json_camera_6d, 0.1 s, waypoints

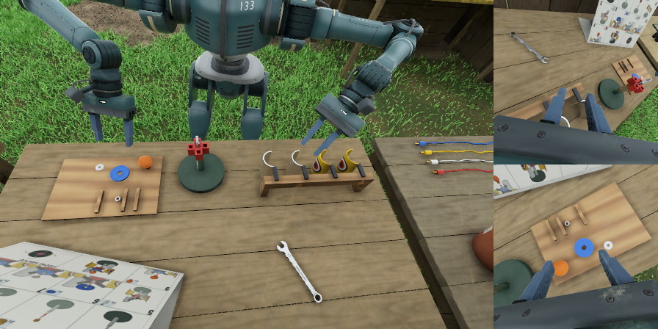R -360 -70 625, -15 86 48, -98 -18 1, 74. L 165 -46 586, -62 75 24, -77 -64 3, 32. Base. Camera 1462, 10 -54 -84
{"right": {"position": [-0.360, -0.070, 0.625], "rotation": [-0.099, 0.471, -0.876, -0.983, -0.181, 0.014], "gripper": 0.074}, "left": {"position": [0.165, -0.046, 0.586], "rotation": [-0.171, 0.164, -0.971, -0.766, -0.642, 0.026], "gripper": 0.032}, "base": [0.000, 0.000, 0.000]}

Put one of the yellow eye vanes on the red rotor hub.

{"right": {"position": [-0.375, -0.056, 0.625], "rotation": [-0.115, 0.467, -0.877, -0.980, -0.198, 0.022], "gripper": 0.074}, "left": {"position": [0.231, -0.029, 0.631], "rotation": [-0.019, 0.389, -0.921, -0.959, -0.266, -0.093], "gripper": 0.033}, "base": [0.000, 0.000, -0.001]}
